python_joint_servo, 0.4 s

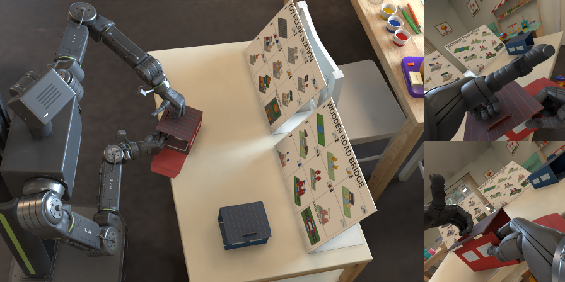R joints 24 -1 -85 100 -51 -64 157, 370 238 53, 40 90 -16, 91 -41 0, 0, tips 12 36 104, 19 44 105, 5 44 105, -9 36 47, -18 35 43. L joints 109 93 -120 133 73 -39 31, 411 266 97, 1 -24 -97, -94 31 -9, 19, tips 103 -1 27, 17 -32 94, 4 -33 92, -8 -32 89, -22 -36 83. Torso joints 600. Base. Camera 437 -871 1680, 6 55 -83, 100 0 7
right.servo_j([0.423, -0.025, -1.483, 1.747, -0.890, -1.124, 2.742])
right.gripper.move(0.000)
right.move_thumb(0.012, 0.036, 0.104)
right.move_index(0.019, 0.044, 0.105)
right.move_middle(0.005, 0.044, 0.105)
right.move_ring(-0.009, 0.036, 0.047)
right.move_little(-0.018, 0.035, 0.043)
left.servo_j([1.895, 1.619, -2.092, 2.327, 1.270, -0.680, 0.547])
left.gripper.move(0.019)
left.move_thumb(0.103, -0.001, 0.027)
left.move_index(0.017, -0.032, 0.094)
left.move_middle(0.004, -0.033, 0.092)
left.move_ring(-0.008, -0.032, 0.089)
left.move_little(-0.022, -0.036, 0.083)
torso.move(0.600)
base.move(0.000, 0.000, 0.000)

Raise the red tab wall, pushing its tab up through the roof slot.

right.servo_j([0.424, -0.027, -1.494, 1.733, -0.917, -1.122, 2.745])
right.move_thumb(0.015, 0.072, 0.080)
right.move_index(0.016, 0.025, 0.095)
right.move_middle(0.003, 0.023, 0.090)
right.move_ring(-0.009, 0.035, 0.047)
left.servo_j([1.889, 1.628, -2.094, 2.335, 1.251, -0.679, 0.562])
left.move_thumb(0.103, -0.001, 0.026)
left.move_index(0.017, -0.032, 0.093)
left.move_middle(0.004, -0.034, 0.092)
left.move_ring(-0.008, -0.031, 0.088)
left.move_little(-0.017, -0.035, 0.082)
